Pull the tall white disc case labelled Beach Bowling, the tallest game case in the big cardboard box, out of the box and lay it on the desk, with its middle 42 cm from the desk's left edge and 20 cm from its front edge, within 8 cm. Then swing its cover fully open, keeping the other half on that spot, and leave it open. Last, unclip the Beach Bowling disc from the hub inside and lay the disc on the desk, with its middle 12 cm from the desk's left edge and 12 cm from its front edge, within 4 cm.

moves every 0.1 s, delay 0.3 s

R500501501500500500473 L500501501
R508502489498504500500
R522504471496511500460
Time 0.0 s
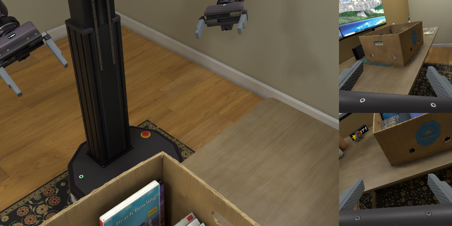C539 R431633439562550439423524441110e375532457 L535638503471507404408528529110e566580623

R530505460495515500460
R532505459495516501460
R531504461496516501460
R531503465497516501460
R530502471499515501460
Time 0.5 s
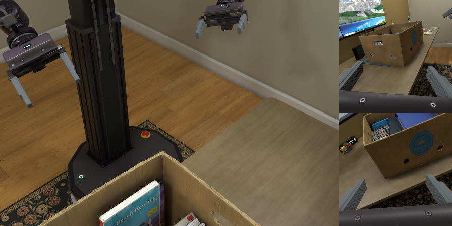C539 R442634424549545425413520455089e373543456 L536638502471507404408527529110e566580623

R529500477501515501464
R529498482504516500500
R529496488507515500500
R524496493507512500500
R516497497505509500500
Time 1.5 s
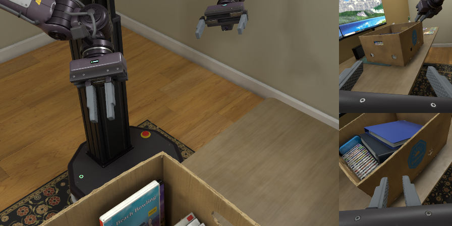C539 R468632404511554416402519500024e381567451 L536638503471507404408527529110e566580623

R513500489510513499500
R515499487511513499500
R514499486511513499500e549546513
R512498484511513498500
R509500482511513498500
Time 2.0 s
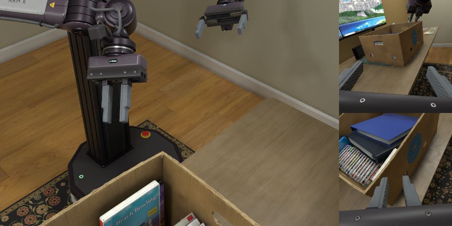C539 R475631400495565424404519522024e387595461 L536638502471507404408527529110e566580623

R507501481511513497500
R506501480511513497500
R506501480512512497500
R506501480512512497500
R506501480511513497500
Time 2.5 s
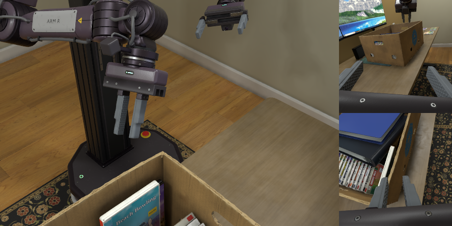C539 R481631390481581444414514549024e413612466 L536638503471507404408527529110e566580623

R506500480511513498500
R506500481512512498500
R505500485509510498500
R502500493504505498500
hold
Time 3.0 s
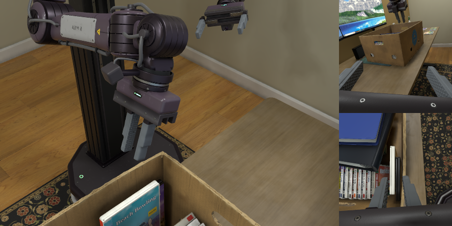C539 R485632379474592470429503570024e435608459 L536638503471507404408527529110e566580623

hold
hold
hold
hold
hold
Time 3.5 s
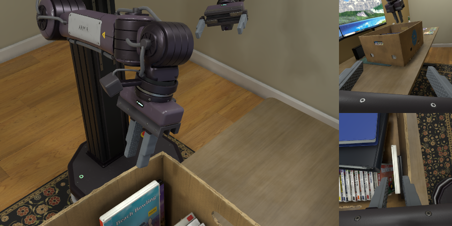C539 R486632376475594477434500575024e442604456 L535638503471507404408527529110e566580623

R499501501
hold
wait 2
R495515497
R492529494
R492535494
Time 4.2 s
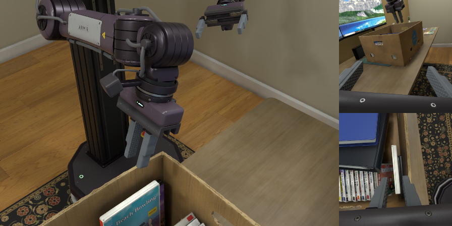C539 R486632376475594477434500575024e442604456 L536638503471507404408527529110e566580623

R495534496
R497533499
R498531501
R498526502
R498520502
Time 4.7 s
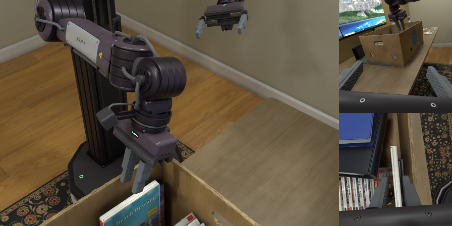C539 R483648373475594477434500575024e441605457 L536638502471507404408527529110e566580623

R499512501
R499504501
hold
R499500501500500500476
hold
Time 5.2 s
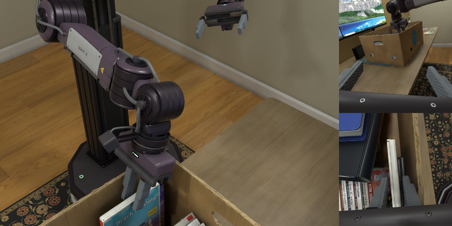C539 R483658373475594477434500575024e441606458 L536638503471507404408527529110e566580623

R499500501
hold
hold
hold
hold
hold
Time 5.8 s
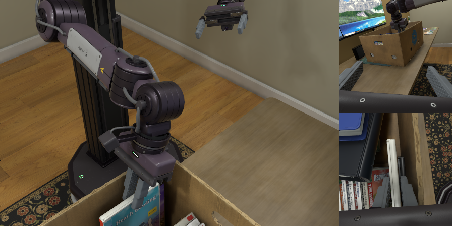C539 R483658373475594477434500575014e441606458 L536638503471507404408527529110e566580623

hold
hold
R499500501
R499499501
hold
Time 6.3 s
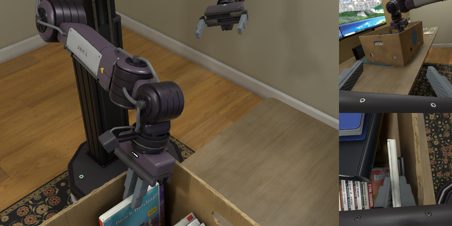C539 R483658373475594477434500575013e441606458 L536638503471507404408527529110e566580623

hold
hold
R499494501
R499488501
R499486501
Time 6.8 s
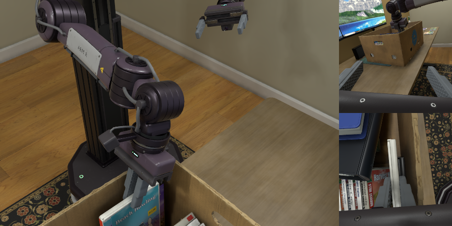C539 R483658373475594477434500575013e441606458 L536638503471507404408527529110e566580623

R499484501
R499476501
R499468501
R499464501
R499462502
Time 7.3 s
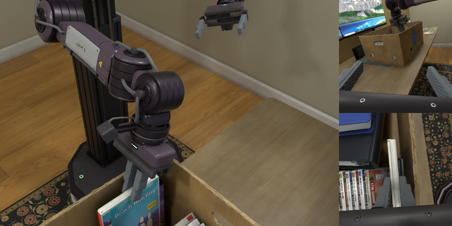C539 R483651373475594477434500575013e440606457 L536638503471507404408527529110e566580623

R496460505498500498500
R493459508495500496500
R490458511493500494500
R489457512492500493500e490505503
R490458512491500492500
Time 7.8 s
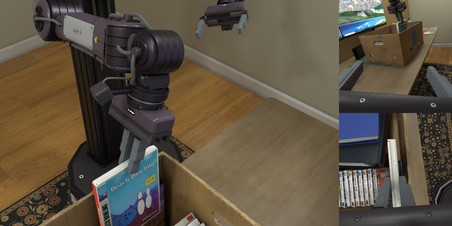C539 R482632374476594476434502575013e440605456 L536638502471507404408527529110e566580623

R491461511490500491500
R491462510489500490500
R491465509489500491500
R494478506493500494500
hold
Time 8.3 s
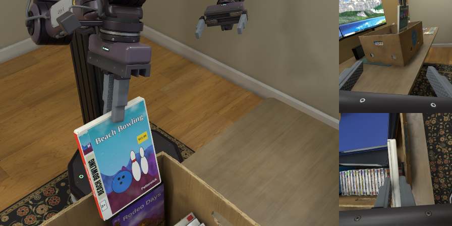C539 R477608380490591460435524572013e434609460 L535638503471507404408527529110e566580623

hold
hold
R499500501
hold
hold
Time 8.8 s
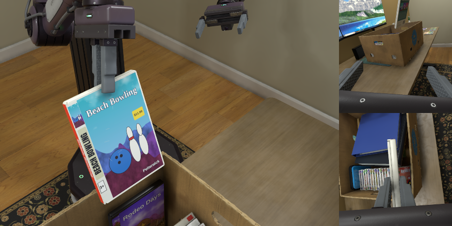C539 R475599382498587451438537569013e433611462 L536638503471507404408527529110e566580623

R499500502
hold
hold
hold
R518500514496500497500 L506500488506503498484
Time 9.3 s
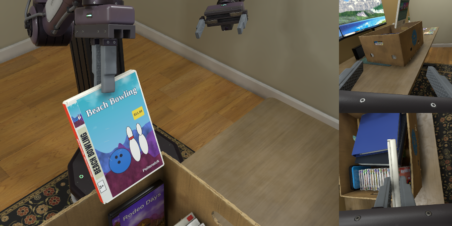C539 R475598382498587451438537569013e433611462 L536638503471507404408527529110e566580623

R537500527492499493500 L512500475512506497469
R544501532491498492500 L516499470514506497500
R544500532492498492500 L516500471515506497460
R543500532492498492500 L515499471515507496460
R542500532492498492500 L515499471515507496460
R542501531492499492500 L515499472515506496473
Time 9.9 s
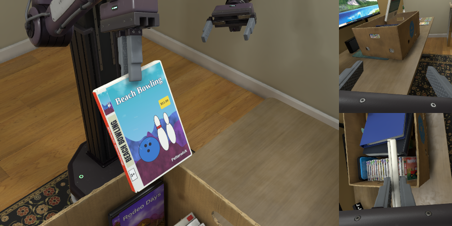C539 R488599391505582443441548564013e431614466 L540638494466521408411525539103e570578619

R541502530492499491500 L515499472515506496471
R538507530491498491500 L515500472516506497500
R534513530491498491500 L515499472515506497482
R528520528491499490500 L515498473515507496500
R523525527491499490500 L514498474515507496483
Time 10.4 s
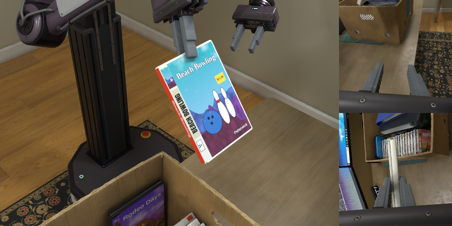C539 R512599409518571432448566554013e427611461 L549637477458548423419517556033e576576602

R516528523491499491500 L513498477513505496500
R512529520492500491500 L512499480511504497500
R510530520493500492500e521461478 L510499484510504498500
R510530520492500492500e531466486 L506499491
R510531520492500492500e540471492 L502500498501501499500
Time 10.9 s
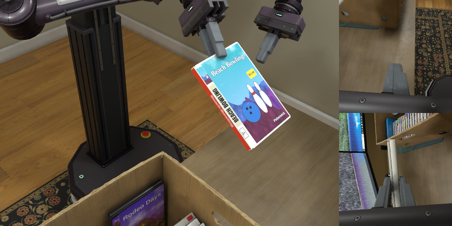C539 R527610423530554421459582540013e423593445 L558636462453569444427505568000e579569574

R510533522492500492500 L500501503500500499500
R511538526491500491500
R510531521492500491500
R505516510496500495500
hold
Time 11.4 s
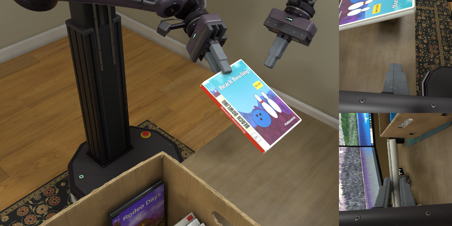C539 R533627434537536414473593527013e442573437 L561636458452574453429500571000e577565563

hold
R497500500
hold
hold
R501500500 L499501502
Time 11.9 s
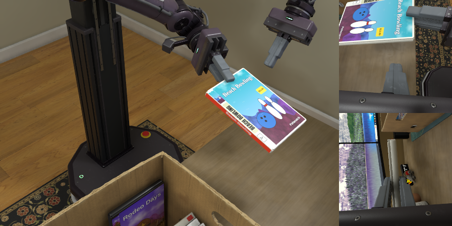C539 R535636439540526412481596520013e455572441 L561636458453574453429500571000e577565563

hold
hold
hold
R498502501 L499502501
R499505501e499505500 L499505501e499500496
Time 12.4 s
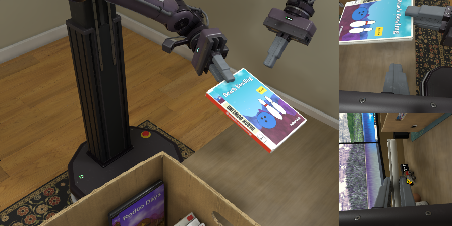C539 R536636439540526412480596520013e455572441 L561636458453574453429500571000e577565563

R499510501e499511500 L499510501e499506496
R499515500e499516500 L499515501e499513496
R499520500e501517500 L499521501e499517496
R499525501e502519501 L499525500e498520495
R499522500e501519500 L499522501e499519496
R500519500e500518499 L499519501e499517497
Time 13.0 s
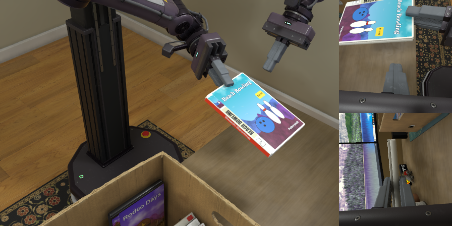C539 R536640439540526412481596520013e455576441 L561640458453574453429500571000e577569563

R499518501e499519499 L499519501e499518497
R499520501e500519500 L498520501e499519496
R499519500e500518500 L498519501e499517496
R499518501e500517500 L499518501e499516496
R499516501e499516499 L499517501e499515497
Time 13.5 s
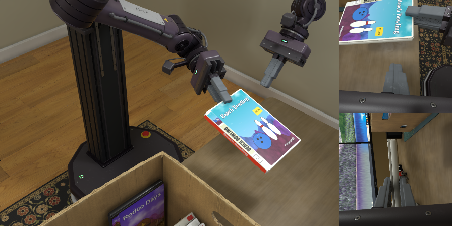C539 R536652439540526412481596520013e456587442 L561652458453574453429500571000e577580563

R499516501e499517499 L499517501e499516497
R499517500e499517499 L499517501e499516497
R499520500e500518500 L499519501e499517496
R499518500e500517499 L499518501e499516496
R499518501e500517499 L499519501e499517496
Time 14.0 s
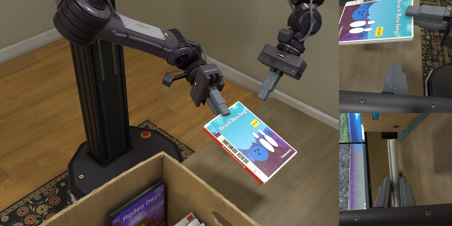C539 R536663439540526412481596520013e456599442 L561663458453574453429500571000e577592563

R499517501e499517499 L499517501e499517497
R499518501e500518499 L499518501e499517497
R500519500e500518499 L499519501e499517496
R499520500e500519499 L499520501e499518496
R499519501e499519499 L499519500e499518496
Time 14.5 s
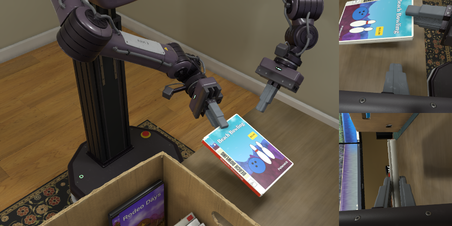C539 R536673439540526412481596520013e456609442 L561673458453574453429500571000e577602563

R499519501e499519499 L499519500e499518497
R499517500e498519499 L499517501e500517497
R499512500e497516498 L499513501e500514498
R499507501e498510498 L499507501e500508497
Re499503499
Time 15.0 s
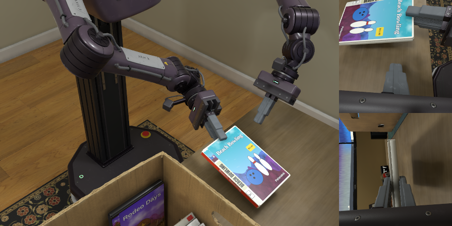C539 R536682439540526412480596520013e456617442 L561683458453574453429500571000e577610563

hold
hold
hold
hold
R499506500
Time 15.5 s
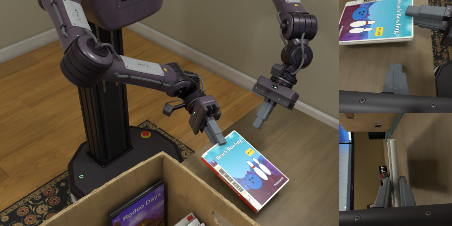C539 R535685439540526412481596520013e455622441 L561686458453574453429500571000e577615563

R499511500
R499512500
R500512500
R500512500
R499511500500501500527
R499507500
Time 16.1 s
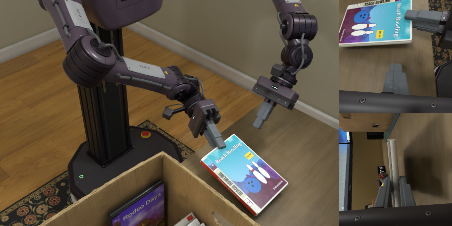C539 R535689439540526412481596520013e457623442 L561686458453574453429500571000e577615563

R499503500
hold
hold
hold
hold
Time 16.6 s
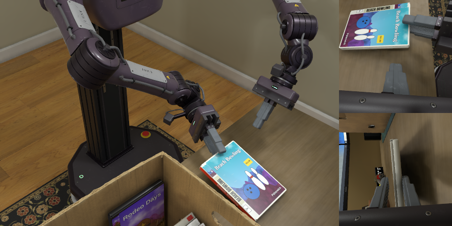C539 R536693438539526412481596520030e458625443 L561686458453574453429500571000e577615563

hold
hold
R499501501
R499502500
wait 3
R499507502507500503500
R499514503513500506500
R497515503515500507500
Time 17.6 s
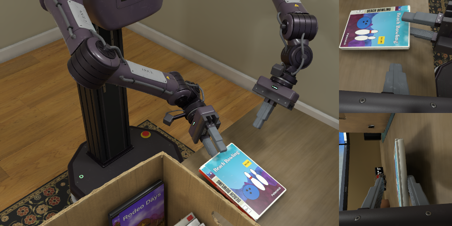C539 R536694438539526412481596520040e458625443 L561686458453574453429500571000e577615563

R497512504516499507500
R497508507516499507500
R495505509515500506500
R493502511512500505500 L499501501
R492499512507498504496
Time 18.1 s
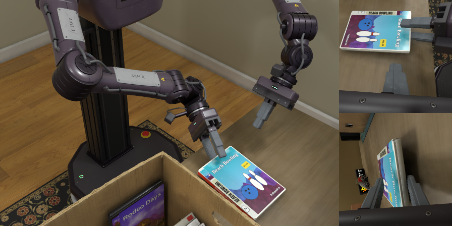C539 R535699440535549420471587540040e446634443 L561686458453574453429500571000e577615563

R492491507500493504500
R492484501495489505492
R492481498492487505500
R492483497491486505496
R492485496491486505500
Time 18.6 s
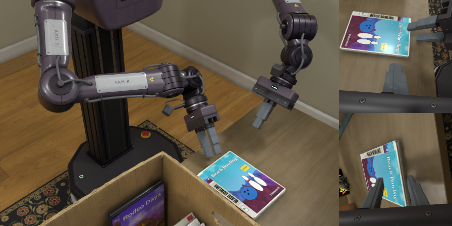C539 R531699445533565431460575552040e434646447 L561686458453574453429500571000e577615563

R492489496491485505497
R492493495491485505500
R492497493491486505497
R492500494492486505500
R491500493492486505497
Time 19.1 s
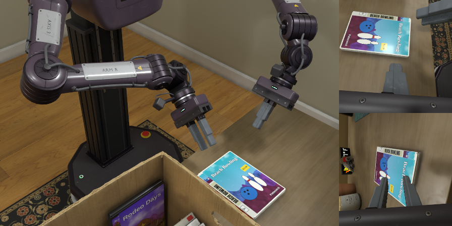C539 R527689442547557432440577523025e431624436 L561686458453574453429500571000e577615563

R490501493491486505500
R489501492492487505497e508464502
R491502495494488505500e477500498
R491501494494490504500e461521495
R491500493493492503496e469519497
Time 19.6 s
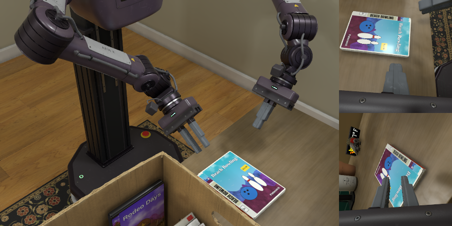C539 R523688439559551437432573496019e440598434 L561686458453574453429500571000e577615563

R492499494493490503500e473510500
R492500495492487504500e471507500
R491500494491486504500e469506501
R490500494490486504496e470502503
R490500494490485505500
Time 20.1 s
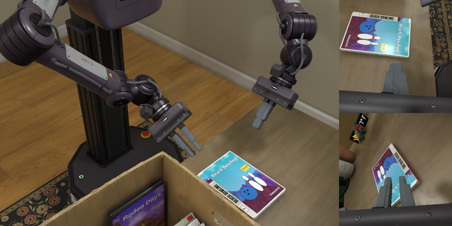C539 R519688435566549443429566474012e427602433 L561686458453574453429500571000e577615563

R491500494491485505500
R492501495492486505500
R493502496491486505494
R494502495491486505500e477501507
R495503495492486505500e478501508
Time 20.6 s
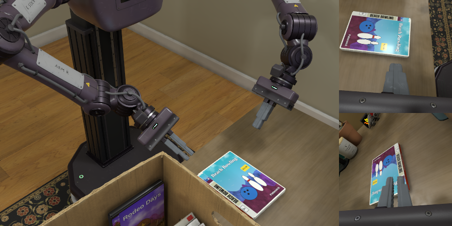C539 R514687431576546455435552445006e411604435 L561686458453574453429500571000e577615563

R496504496492486505500e484502506
R498504496491486505500e488501505
R499504497491485505500e491501504
R500505497491485505500e494502503
R500505497491486505500e496501502
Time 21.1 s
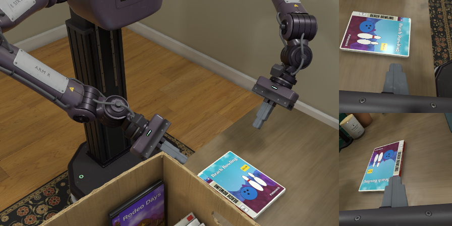C539 R511689428582548469451534420000e398605439 L561686458453574453429500571000e577615563

R501506497491486505500e498501501
R502506498492486505500e500501500 L496503497
R502507498492486505500e503502499 L490507491
R502507497491486505500e505501498 L486509488
R502507497491486505500e505502498 L487509487
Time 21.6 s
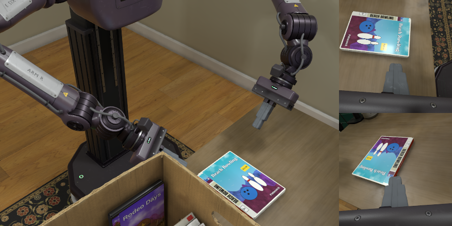C539 R511691426584551483471516406000e396606440 L561686458453574453429500571000e577615563

R501505499494490504500e503503499 L491506491
Re500501500 L496503498
hold
hold
hold
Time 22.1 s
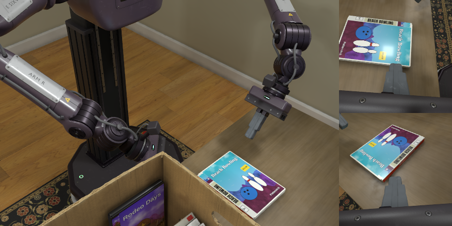C539 R512694424582557495494500400000e397608439 L555690452453574453429500571000e574617557

hold
hold
R501500501
hold
hold
R510509498 L500514502505501495500
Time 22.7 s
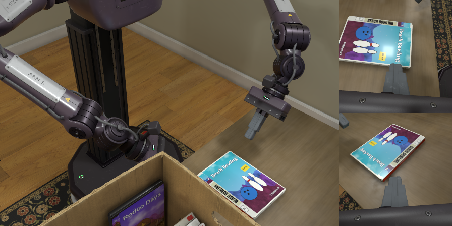C539 R512694424582557495494500400000e397608439 L555690452453574453429500571000e574617557

R521518495499501500500e524513492 L500528502509502490500
R525522494500502500500e529516492 L499533500511502489500
R522521495 L500531500510501489500
R517517500 L496523498507501492500
R511513505499501500500 L494517497
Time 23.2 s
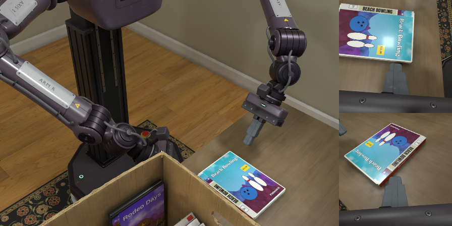C539 R520701422582558494493500400000e406612437 L555700452461584463431500572000e570617549

R506507505 L494509497501500499500
R503502503 L495503498
R503502502 L495501497
R502502503 L496501497
R503501504 L495501497
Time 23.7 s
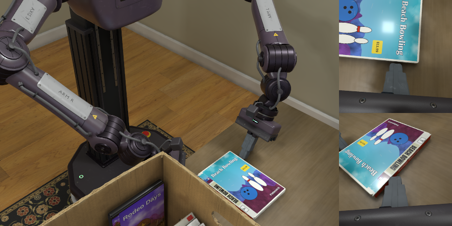C539 R525706422582557493492500400000e413616436 L553707450467589469432500573000e564618542

R504501505 L493501496
L493499497
L493497497
L493495496
L492494496
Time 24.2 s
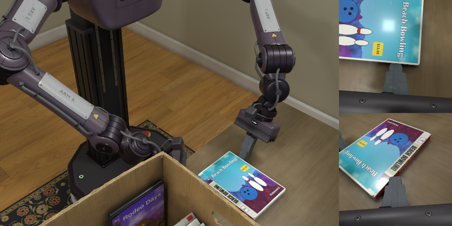C539 R526706422581558492491499400000e413616435 L553707449468590470431500572000e563618540

L492494496
L494495497
L495497498
hold
hold
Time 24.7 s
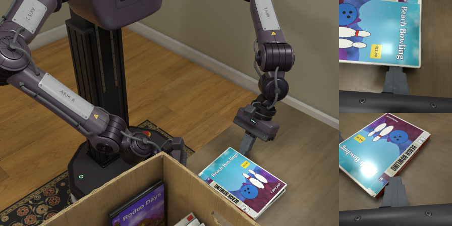C539 R526706422581558492491499400000e413616435 L551705448468590470431500573000e563617540

hold
hold
R500502502 L499499501
R498502501 L499494501
R496502499 L499489501
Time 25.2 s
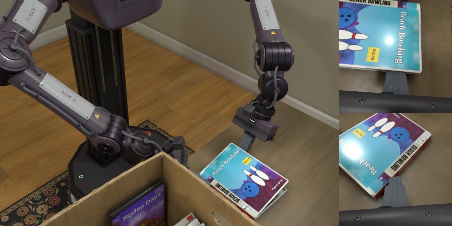C539 R527706423582557492491499400000e414616435 L550704448467589469431500573000e563617540

R496502498 L497483499
R494500497 L495478496
R483491495 L492475492
R472481493 L490475489
R470474492 L488474485497498502500
